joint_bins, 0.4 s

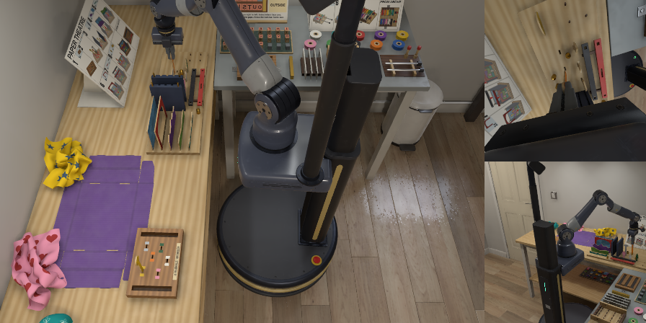R joints 42 54 66 0 60 -135, 476 -368 155, 0 0 -100, -100 -6 0, 3. Torso joints 579. Base. Camera 104 876 1293, 4 -56 -83, -100 -7 0

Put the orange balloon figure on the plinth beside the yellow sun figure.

117 88 138 128 157 139 1 128 128 128 128
